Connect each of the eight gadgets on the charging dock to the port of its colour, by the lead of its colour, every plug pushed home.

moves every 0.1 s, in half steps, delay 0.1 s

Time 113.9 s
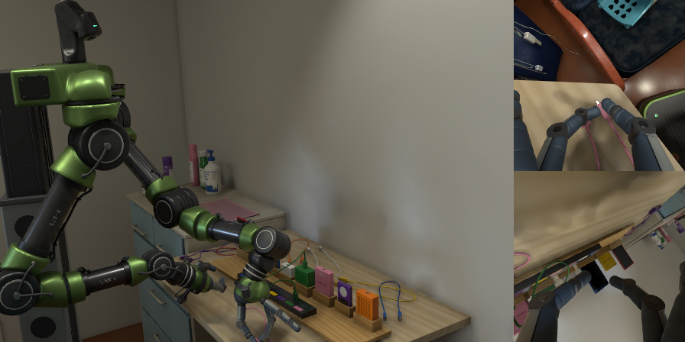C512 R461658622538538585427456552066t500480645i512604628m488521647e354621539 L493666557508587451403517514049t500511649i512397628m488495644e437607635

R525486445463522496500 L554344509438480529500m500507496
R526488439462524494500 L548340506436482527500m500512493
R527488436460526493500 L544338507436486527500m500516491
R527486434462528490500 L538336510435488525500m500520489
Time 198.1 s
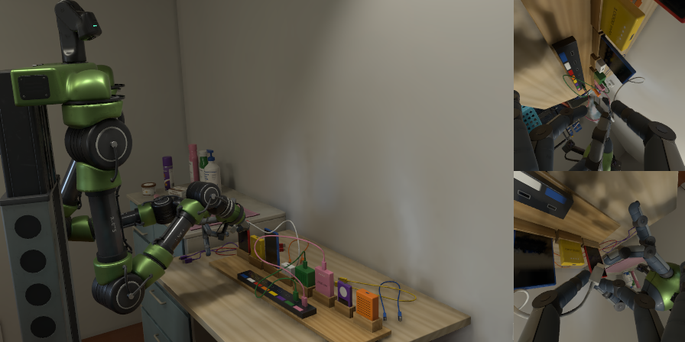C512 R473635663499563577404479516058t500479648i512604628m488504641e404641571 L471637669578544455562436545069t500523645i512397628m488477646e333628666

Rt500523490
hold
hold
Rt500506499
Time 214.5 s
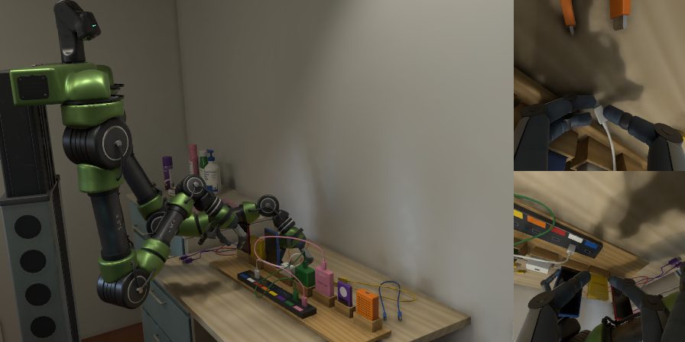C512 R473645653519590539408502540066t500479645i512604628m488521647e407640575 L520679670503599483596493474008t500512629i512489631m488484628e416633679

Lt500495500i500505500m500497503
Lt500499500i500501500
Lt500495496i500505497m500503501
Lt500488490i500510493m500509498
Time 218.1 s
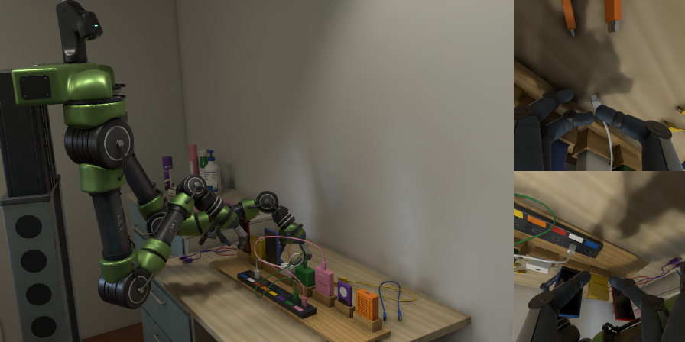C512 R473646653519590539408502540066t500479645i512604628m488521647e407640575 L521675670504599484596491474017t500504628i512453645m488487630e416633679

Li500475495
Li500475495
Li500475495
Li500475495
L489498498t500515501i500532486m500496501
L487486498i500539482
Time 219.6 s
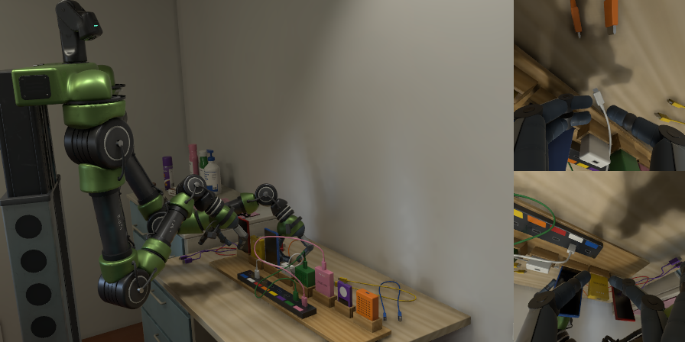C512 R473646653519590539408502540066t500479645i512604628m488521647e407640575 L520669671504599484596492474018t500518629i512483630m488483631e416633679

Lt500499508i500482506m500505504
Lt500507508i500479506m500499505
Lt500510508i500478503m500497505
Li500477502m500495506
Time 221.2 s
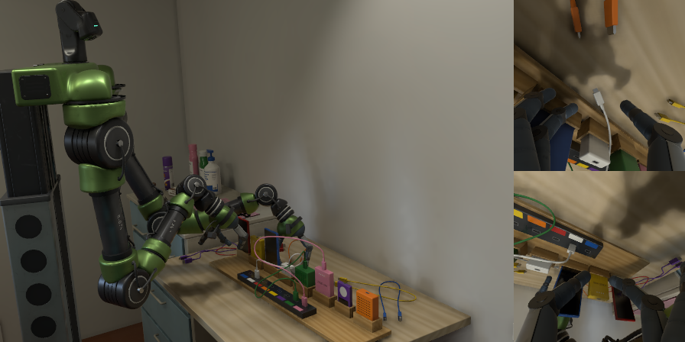C512 R473646653519590539408502540066t500479645i512604628m488521647e407640575 L520669671504599484596492474085t500547647i512435645m488454648e416633679

Li500493501m500479498
Lt500508498i500497500m500479495
Lm500477493
Lt500503499m500473491
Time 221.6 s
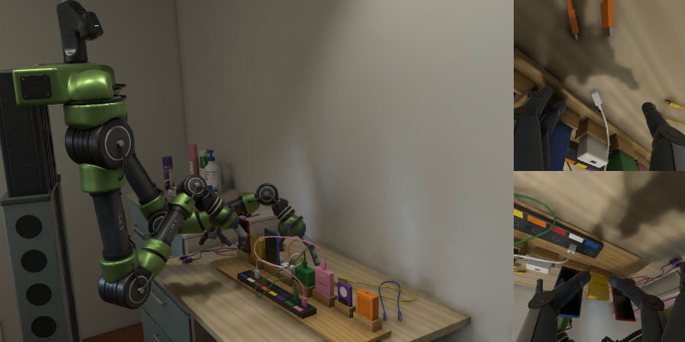C512 R473646653519590539408502540066t500479645i512604628m488521647e407640575 L521669671504599484596491474122t500573646i512426647m488443651e417633679

Lt500501500m500470490
Lt500491500i500509500m500491495
Lt500487500i500512500m500497495
Lt500488500i500512500m500498495
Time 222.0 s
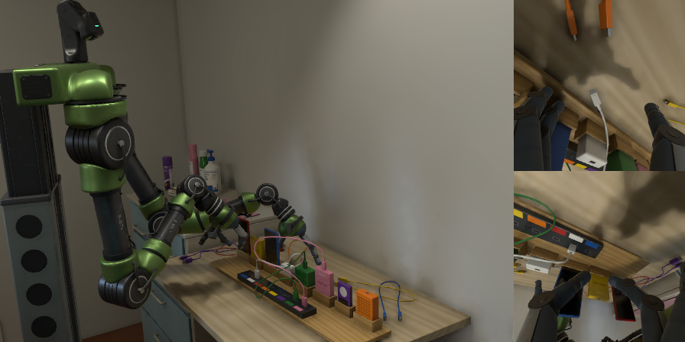C512 R473646653519590539408502540066t500479645i512604628m488521647e407640575 L521669671505599484596491474116t500570646i512431647m488442651e416633679

Lt500489500i500511500m500502497
Lt500488500i500511500m500506498
Lt500489500i500511500m500508499
Lt500489500i500511500m500510496
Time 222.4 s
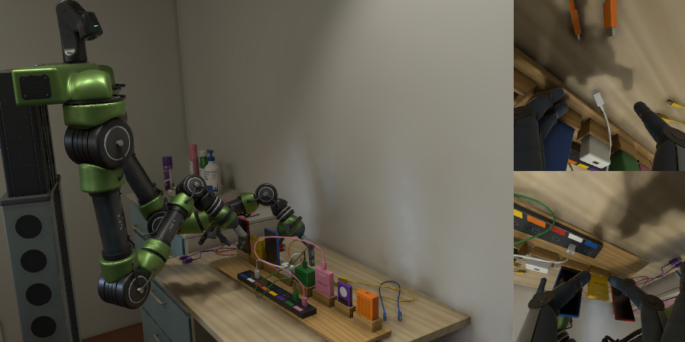C512 R473646653519590539408502540066t500479645i512604628m488521647e407640575 L520669671504599484596492474090t500555646i512446647m488450647e416633679

Lt500489495i500511496m500511491
Lt500489491i500511492m500513486
Lt500487485i500513486m500512488
Lt500488488i500512487m500511492
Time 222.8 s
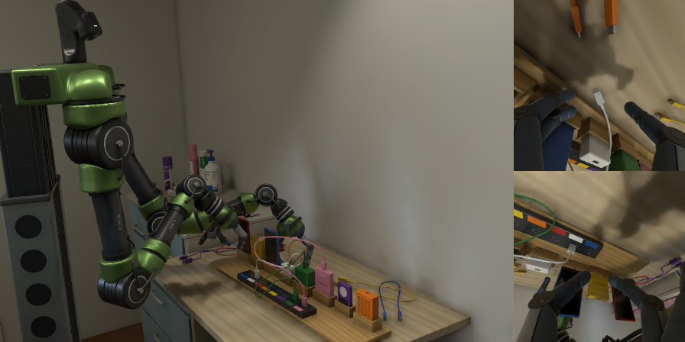C512 R473646653519590539408502540066t500479645i512604628m488521647e407640575 L520669670504599484596492474060t500540640i512461641m488466636e416633679

Lt500488493i500511492m500510497
Lt500489497i500510497m500509499
Lt500490499i500511499
Lt500494499i500506499m500505499
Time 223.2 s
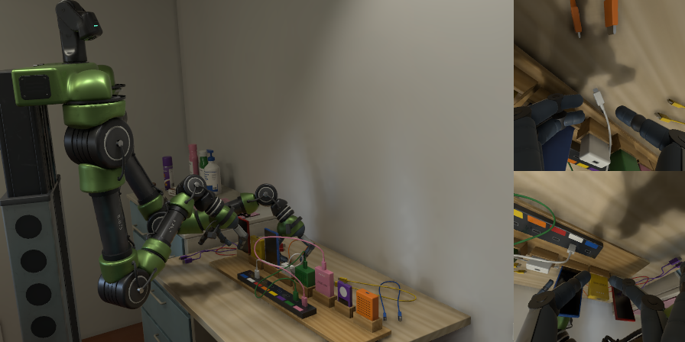C512 R473646653519590539408502540066t500479645i512604628m488521647e407640575 L520669671504599484596492474036t500527630i512473631m488476631e416633679

Lt500495500i500505500m500505500
Lt500498499i500502499m500502499
Lt500491496i500506498m500506498
Lt500498499i500502499m500502499
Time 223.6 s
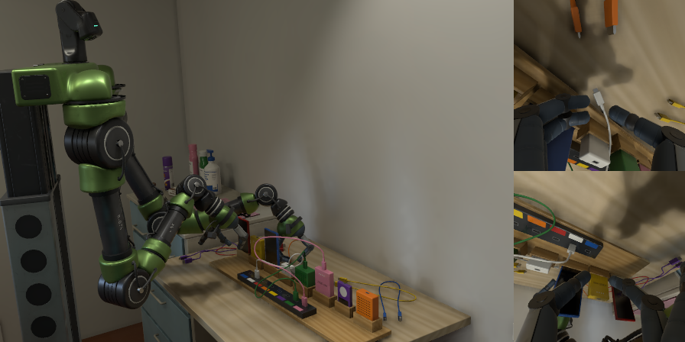C512 R473646653519590539408502540066t500479645i512604628m488521647e407640575 L520669671504599484596492474022t500520629i512481630m488482630e416633679

Lt500493497i500505498m500505498
Lt500502502i500500501m500499501
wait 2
L499518496500502500500t500502501i500499501
L499536494500506500500
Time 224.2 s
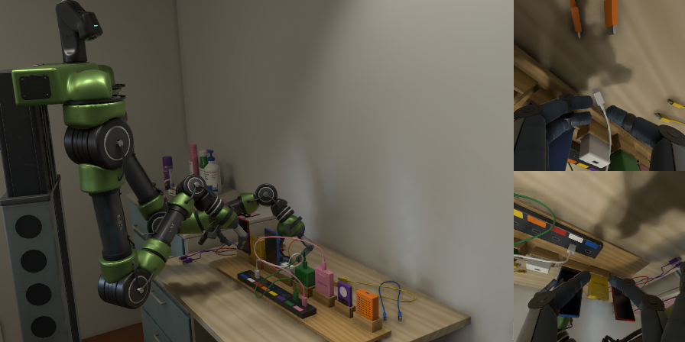C512 R473646653519590539408502540066t500479645i512604628m488521647e407640575 L520670671504599484596492474017t500518629i512483630m488483630e416633679

L498548490500508500500
L499548492500510500500
L497544494
L497538496
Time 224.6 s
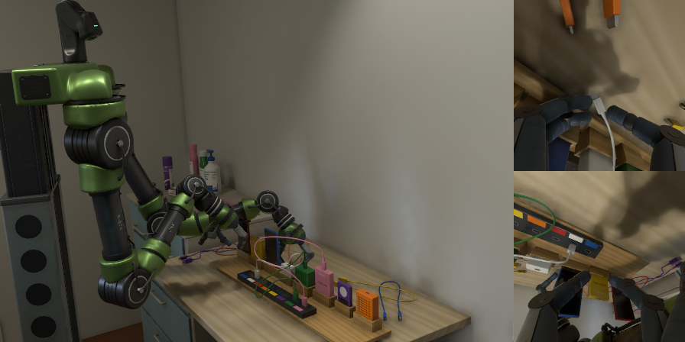C512 R473646653519590539408502540066t500479645i512604628m488521647e407640575 L520676669503599483595492470018t500518629i512483631m488483630e416633679

L498524498
hold
L498520498m500497504
Lm500497505
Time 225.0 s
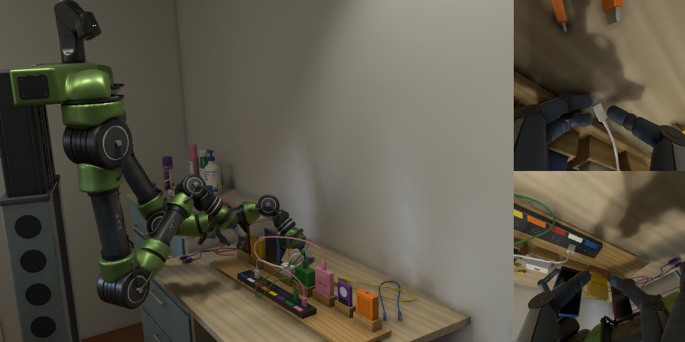C512 R473645653519590539408502540066t500479645i512604628m488521647e407640575 L520679669502599483595493469018t500518629i512483631m488485627e417632679

hold
Lm500497506
Lt500495500i500505500m500501504
Lm500501503
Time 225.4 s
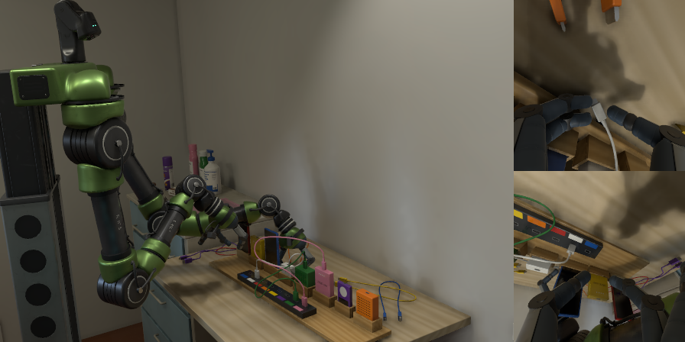C512 R473646653519590539408502540066t500479645i512604628m488521647e407640575 L521679669502599483595493469017t500517629i512484631m488484628e417632679

Li500505500m500502503
Lt500495500i500505500
Lt500495500i500505500
Lt500495500i500505500m500497503
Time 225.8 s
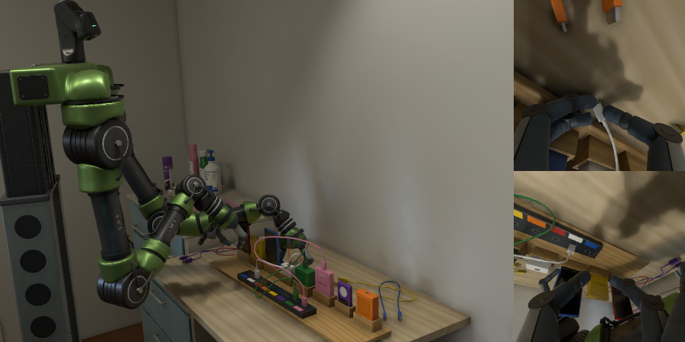C512 R473645653519590539408502540066t500479645i512604628m488521647e407640575 L520679669502599483595493469007t500511629i512490631m488485628e417632679

Lt500495500i500505500
Lt500499500i500501500
Lt500495497i500504498m500502502
Lt500489491i500509494m500509499
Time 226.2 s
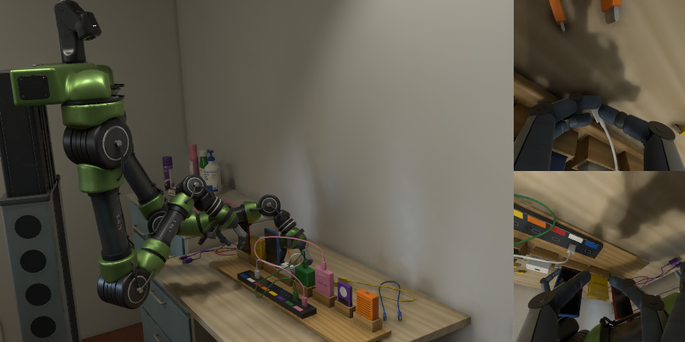C512 R473645653519590539408502540066t500479645i512604628m488521647e407640576 L521679669502599483595493469001t500507629i512494630m488484627e417632679

Lt500483485i500514490m500514495
Lt500483485i500513491m500515495
hold
Li500509494
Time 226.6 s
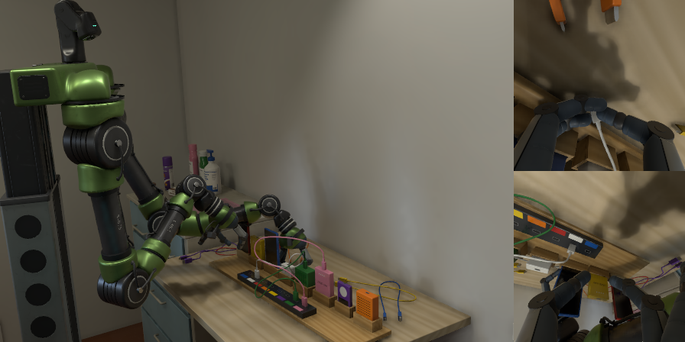C512 R473645653519590539408502540066t500479645i512604628m488521647e407640576 L521679669502599483595493469000t500505627i512501626m488484627e417632679

Lm500516495
hold
L494518499
L494512499
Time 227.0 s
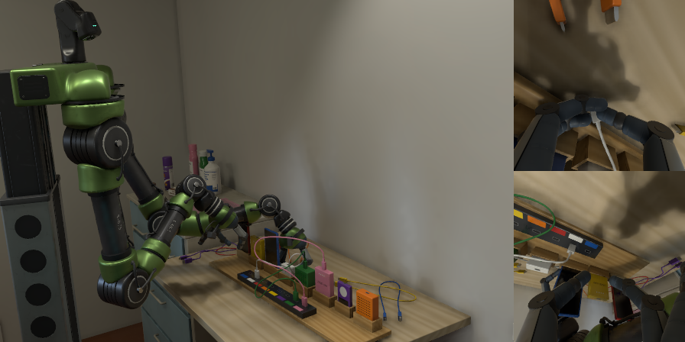C512 R473645653519590539408502540066t500479645i512604628m488521647e407640576 L521679669501599483595493469000t500505627i512501627m488484627e417632679

L494504499
L494496499
L494488499
L494482499t500483486m500517492
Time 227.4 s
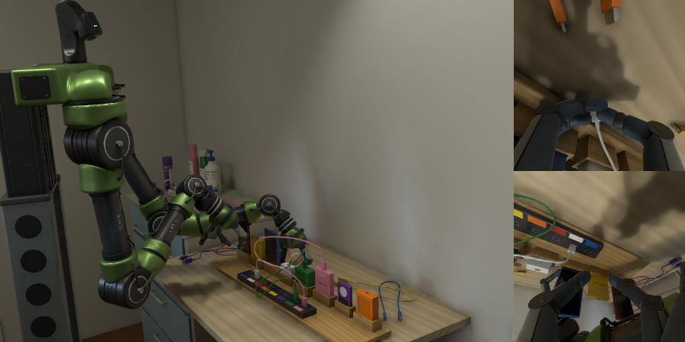C512 R473646653519590539408502540066t500479645i512604628m488521647e407640576 L521679669502599483595493469000t500505627i512501627m488483629e417632679

L496478499t500484488i500509494m500519490
L498482498m500520487
Lm500521486
Lt500486490i500510494
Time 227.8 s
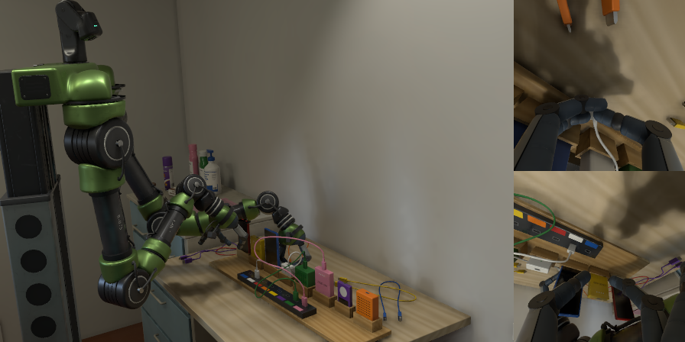C512 R473645653519590539408502540066t500479645i512604628m488521647e407640575 L520676669503599483595492469000t500502625i512501627m488482632e416633679

hold
Lm500522485
Lt500487491
Lt500487492i500500506m500522484
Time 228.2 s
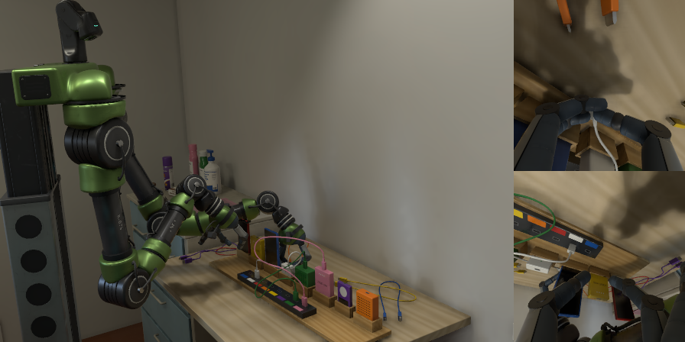C512 R473645653519590539408502540066t500479645i512604628m488521647e407640575 L520676669503599483595492469000t500501625i512501627m488482633e416633679

Li500481510
Li500480510
Li500479509
Li500479507
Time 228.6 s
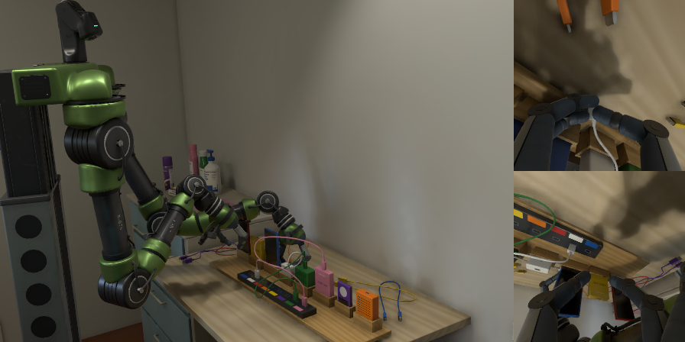C512 R473646653519590539408502540066t500479645i512604628m488521647e407640575 L520676669503599483595492469000t500500625i512485636m488480633e416633679

Li500478506m500524483
Lt500493496i500477503
Lt500498499i500476501
Li500476499m500511491
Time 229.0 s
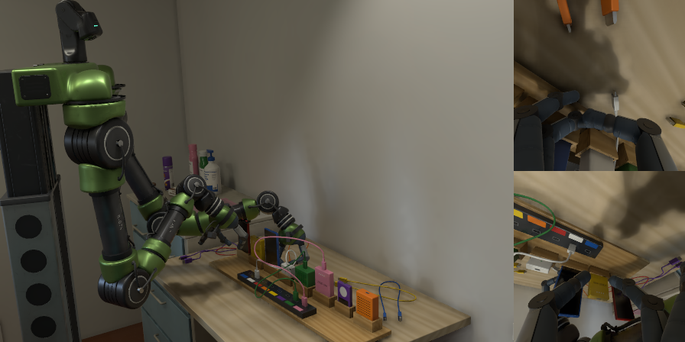C512 R473646653519590539408502540066t500479645i512604628m488521647e407640575 L520676669503599483595492469000t500491617i512459642m488493626e416633679

Li500476498
Lt500498500i500476497
Li500476497
hold
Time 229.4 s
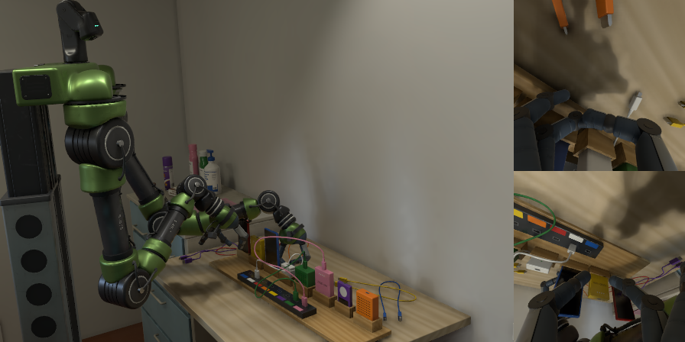C512 R473646653519590539408502540066t500479645i512604628m488521647e407640575 L521675669503599484594492468001t500491617i512451642m488494625e417633679

hold
L489490498t500508505i500508497m500496502
L489478498t500524512i500538486m500489506
L491466497i500541483m500489505
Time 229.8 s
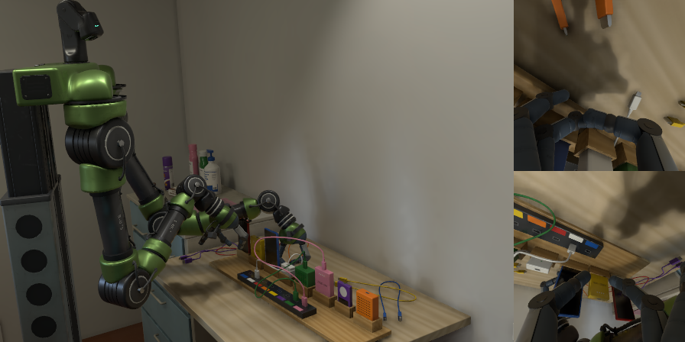C512 R473646653519590539408502540066t500479645i512604628m488521647e407640575 L520674669503599483594492468002t500496620i512462639m488492628e416633679

L498462500t500519509i500527487
L500474500t500511503i500505497
Li500496503
hold
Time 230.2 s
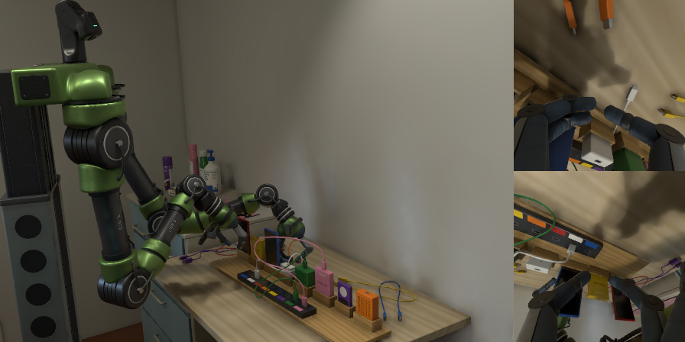C512 R473646653519590539408502540066t500479645i512604628m488521647e407640575 L520670669503599483595492469015t500517629i512486629m488483631e417632679

Li500497502
L498498500
hold
Lt500496508i500503505m500506504
Li500488506
Lt500499508i500483506m500504504
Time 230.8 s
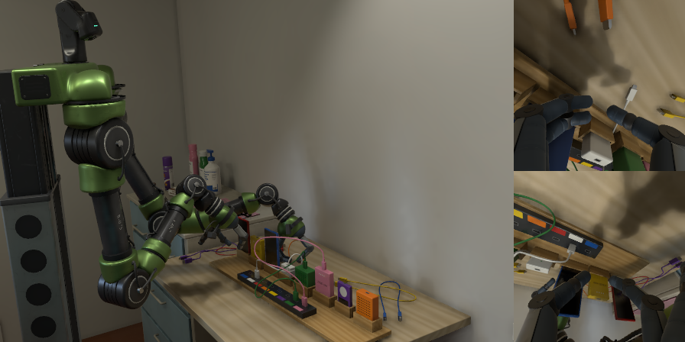C512 R473646653519590539408502540066t500479645i512604628m488521647e407640575 L520669669503599483595492469016t500517634i512484633m488485633e417632679

Lt500507508i500479505m500499505
Lt500510508i500477503m500496505
Li500477501m500495505
Li500478500m500495505
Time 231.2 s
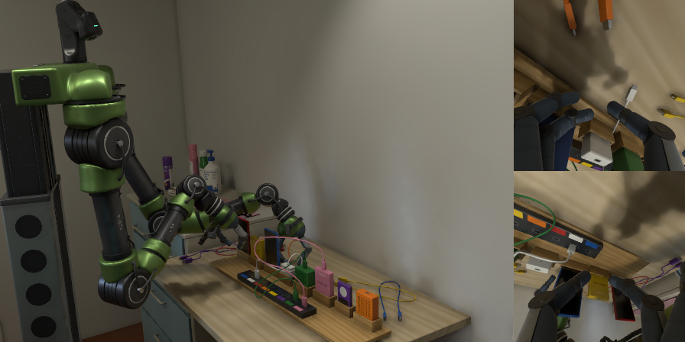C512 R473646653519590539408502540066t500479645i512604628m488521647e407640575 L520669669503599483595492469035t500523644i512459640m488484639e417632679

Li500484500m500495505
Li500488501m500494505
Li500490500
Li500491500m500497502
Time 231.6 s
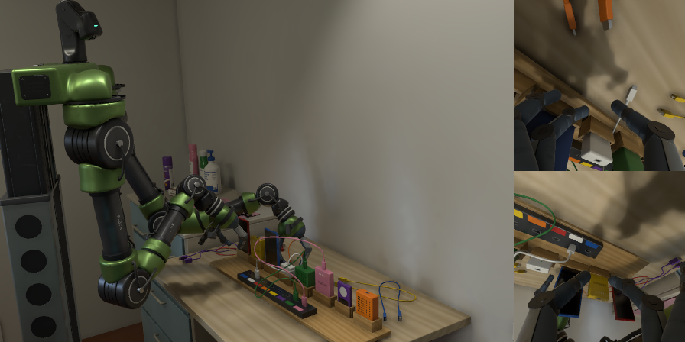C512 R473646653519590539408502540066t500479645i512604628m488521647e407640575 L520669669503599483595492469051t500525645i512438640m488477645e417632679

Li500491500
Li500492500
Li500492500
Lt500497500i500509507m500503500
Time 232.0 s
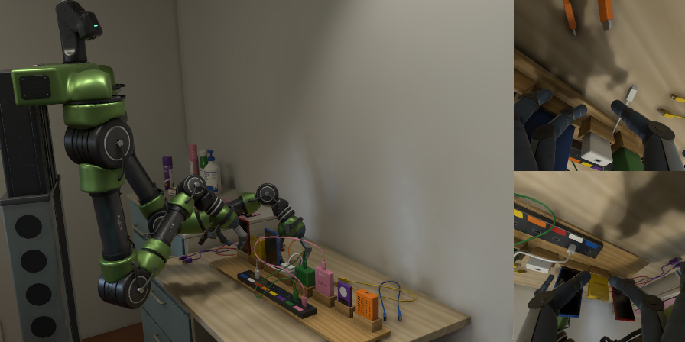C512 R473646653519590539408502540066t500479645i512604628m488521647e407640575 L520669669503599483595492469057t500525645i512427640m488475647e417632679

Li500501504
Li500490497m500503500
Li500482493
Li500484493
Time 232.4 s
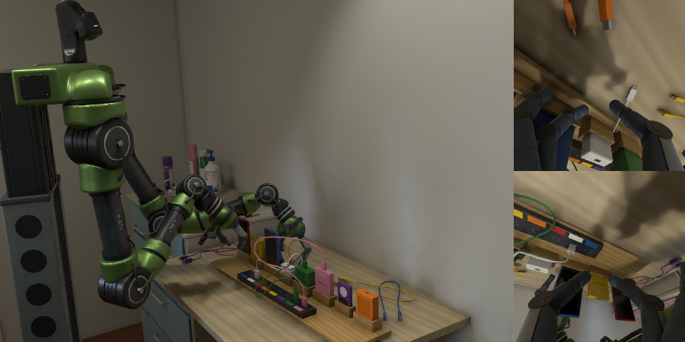C512 R473646653519590539408502540066t500479645i512604628m488521647e407640575 L520669669503599483595492469055t500523645i512423642m488478647e417632679

Li500487494
Li500484491
Li500484491
Li500484491
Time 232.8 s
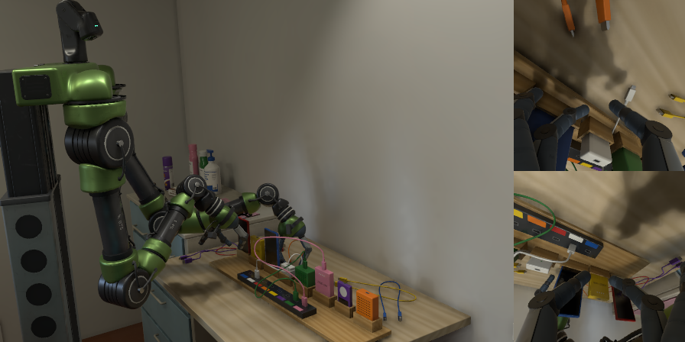C512 R473646653519590539408502540066t500479645i512604628m488521647e407640575 L521669670503599484594492468059t500522645i512415640m488479647e417632679

Li500485490
Li500484489
Li500484489
Li500485490
hold
Li500484488
L497498507494502501500
L508496521488510500500
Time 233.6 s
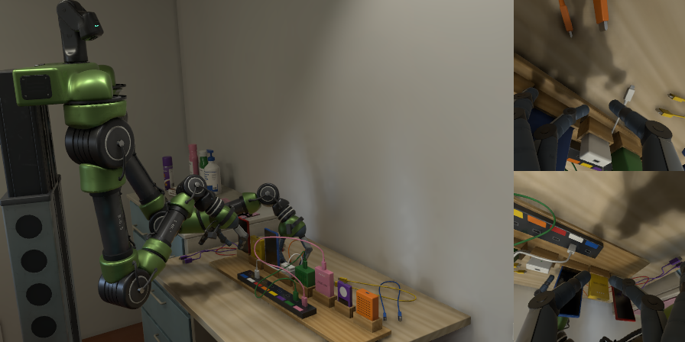C512 R473646653519590539408502540066t500479645i512604628m488521647e407640575 L521669670503599483594491468060t500522645i512412639m488479647e418632680

L529494540483524495500
L558492551486538490500
L578488539494552489500i500491493
L583486510508562490500
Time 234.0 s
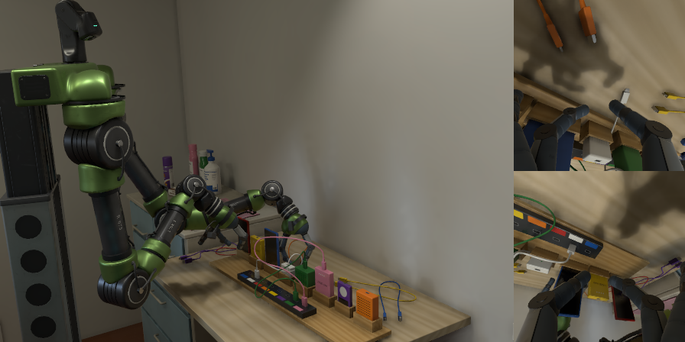C512 R473645653519590539408502540066t500479645i512604628m488521647e407640575 L527669675503597475588485454067t500522645i512398629m488479647e428626685

L567482476515568495500i500499499
L539474446516570501500i500502502
L514476443513562504500
L499486449507546505500i500501501
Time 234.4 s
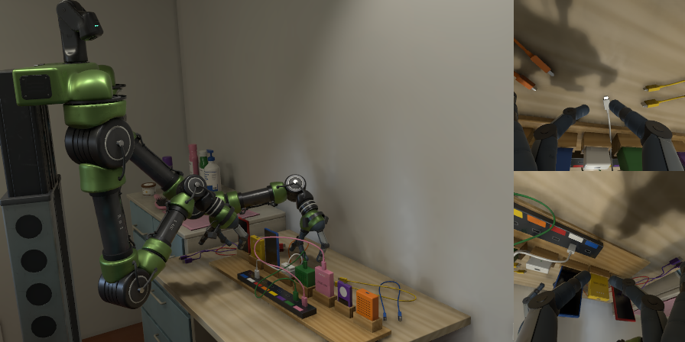C512 R473646653519590539408502540066t500479645i512604628m488521647e407640575 L538666672496598482563489423069t500522645i512395627m488479647e444614684

L495496468503530504500i500501501
L495500485
hold
hold
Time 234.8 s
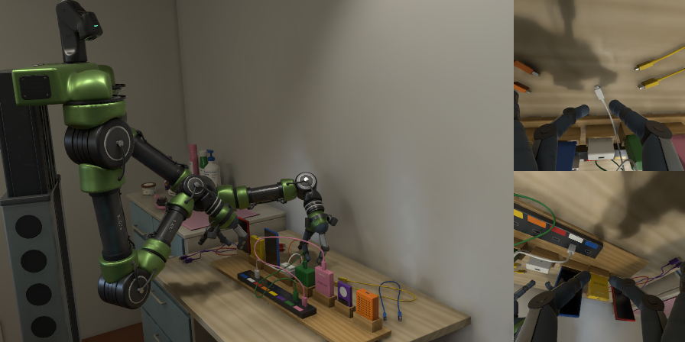C512 R473646653519590539408502540066t500479645i512604628m488521647e407640575 L537665667491599486548492413068t500522645i512396628m488479647e447610683

hold
Lt500521502i500523514m500476501
Lt500536501i500538518m500459500
Lt500545500i500521513m500459501
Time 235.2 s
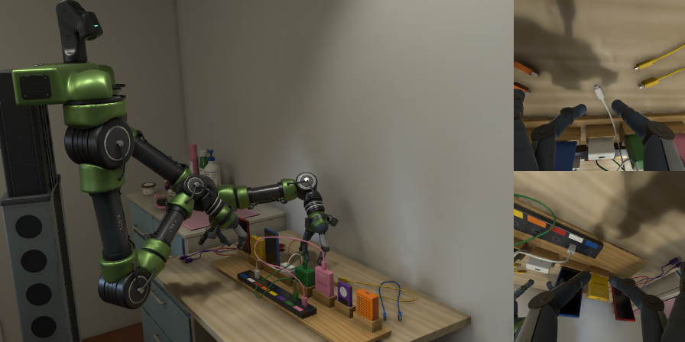C512 R473646653519590539408502540066t500479645i512604628m488521647e407640575 L537665667491599486548492413085t500540648i512415640m488460649e447610683

Lt500534498i500511506m500466498
Li500501503
hold
Lt500503499
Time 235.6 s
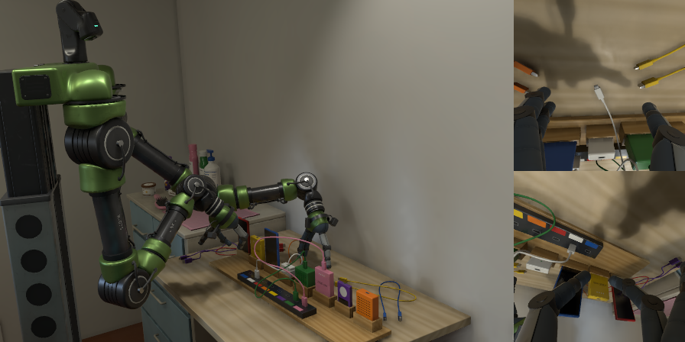C512 R473646653519590539408502540066t500479645i512604628m488521647e407640575 L537665667491599486548492413126t500573646i512425646m488427647e447611683

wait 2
Lt500496500i500505500m500504500
Lt500487500i500512500m500512500
hold
Lt500489499i500510499m500510499
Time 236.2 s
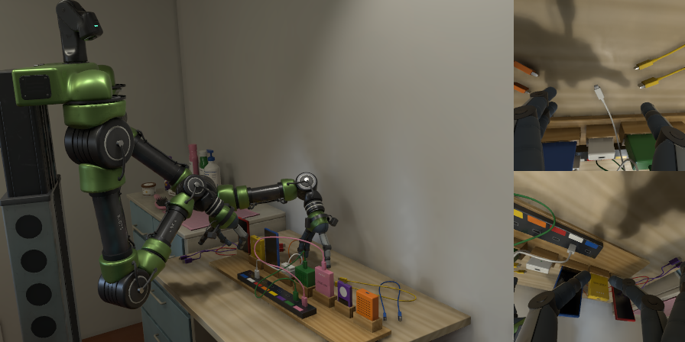C512 R473646653519590539408502540066t500479645i512604628m488521647e407640575 L537665667491599486548492413111t500564646i512436647m488436647e447611683

Lt500489500i500510500m500511500
Lt500488500i500511500m500511500
Lt500487500i500511500m500512500
Lt500488496i500511500m500511499
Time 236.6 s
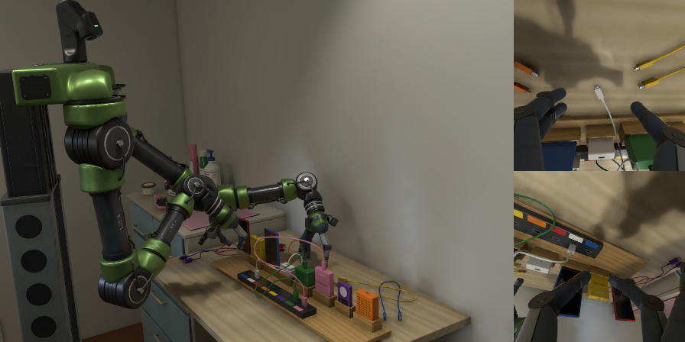C512 R473646653519590539408502540066t500479645i512604628m488521647e407640575 L537665667491599486548492413085t500550645i512448647m488449647e447611683

Lt500488491i500511495m500512494
Lt500486485i500511491m500512489
Lt500488488i500513485m500512486
Lt500489492i500511488m500511489
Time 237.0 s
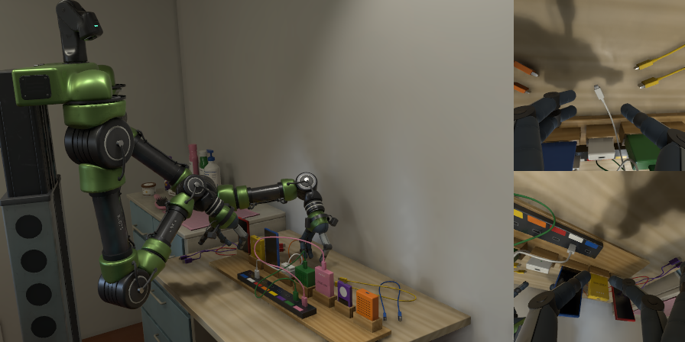C512 R473646653519590539408502540066t500479645i512604628m488521647e407640575 L537665667491599486548492413051t500533632i512464638m488466636e447611683

Lt500490497i500510492m500510494
Lt500489499i500510497m500510498
Lt500495500i500512500m500511500
Lt500495500i500505500m500505500
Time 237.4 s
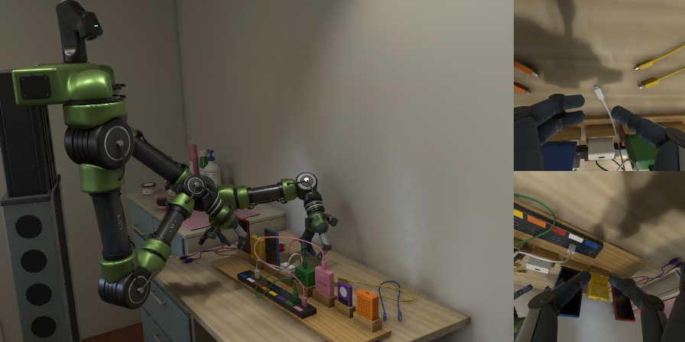C512 R473646653519590539408502540066t500479645i512604628m488521647e407640575 L537665667491599486548492413027t500522629i512477631m488478631e447611683

Lt500497500i500505500m500505500
Lt500497499i500501499m500502499
Lt500493497i500505498m500505498
Lt500498499i500501499m500501499
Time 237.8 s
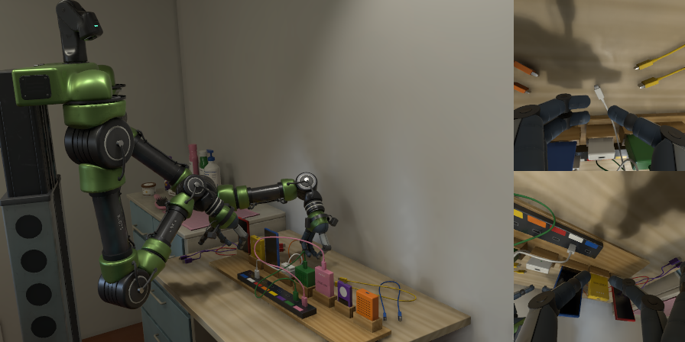C512 R473646653519590539408502540066t500479645i512604628m488521647e407640575 L537665667491599486548492413019t500518628i512481630m488482630e447611683

Lt500496498i500504499m500504499
Lt500503502i500500501m500499501
Lm500499501
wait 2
L497518496
